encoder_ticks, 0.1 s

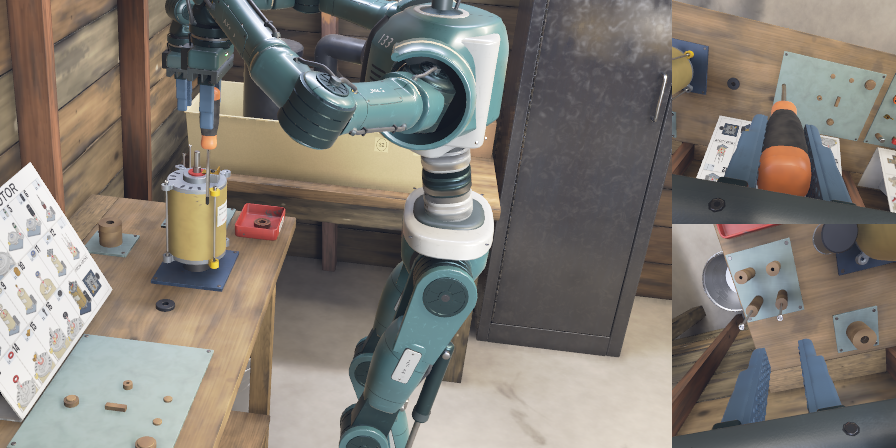R joints 99 32 -103 73 99 -85 40, 563 -202 300, -1 -1 -100, 1 100 -1, 25. L joints 110 65 -83 112 107 -110 50, 382 299 452, 2 0 -100, 1 100 0, 29. Torso joints 483. Base. Camera 61 1607 921, 7 -90 -43, -99 -11 7
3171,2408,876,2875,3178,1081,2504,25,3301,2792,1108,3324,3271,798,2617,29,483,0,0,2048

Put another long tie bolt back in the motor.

3112,2408,869,2855,3145,1131,2483,25,3302,2792,1108,3324,3271,798,2617,1,483,0,0,2048
